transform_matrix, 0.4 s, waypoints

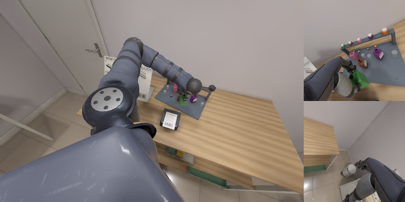R 351 -437 485, 0 0 -100, 100 0 0, 96, tips 15 -12 123, 21 106 124, 4 106 125, -13 107 122, -28 104 102. L 479 373 168, 1 -1 -100, -50 -87 0, 30, tips 15 -24 124, 24 -69 125, 6 -69 125, -10 -41 57, -21 -40 52. Base. Head 63 51. Camera 85 68 685, 29 56 -77, 89 -46 0
right matrix: 0.000 1.000 -0.001 0.351 1.000 0.000 0.001 -0.437 0.001 -0.001 -1.000 0.485; gripper: 0.096; thumb: 0.015 -0.012 0.123; index: 0.021 0.106 0.124; middle: 0.004 0.106 0.125; ring: -0.013 0.107 0.122; little: -0.028 0.104 0.102
left matrix: 0.868 -0.497 0.014 0.479 -0.497 -0.868 -0.007 0.373 0.015 0.000 -1.000 0.168; gripper: 0.030; thumb: 0.015 -0.024 0.124; index: 0.024 -0.069 0.125; middle: 0.006 -0.069 0.125; ring: -0.010 -0.041 0.057; little: -0.021 -0.040 0.052
base: 0.000 0.000 0.000
head: 1.094 0.886

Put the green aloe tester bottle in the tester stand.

right matrix: 0.000 1.000 0.000 0.352 1.000 0.000 0.001 -0.437 0.001 0.000 -1.000 0.485
left matrix: 0.997 0.080 0.005 0.402 0.080 -0.997 0.004 0.417 0.005 -0.004 -1.000 0.159; gripper: 0.015; thumb: 0.018 -0.055 0.114; index: 0.022 -0.053 0.121; middle: 0.005 -0.053 0.119; ring: -0.010 -0.043 0.056; little: -0.022 -0.042 0.051
base: 0.001 0.000 0.000
head: 1.092 0.885
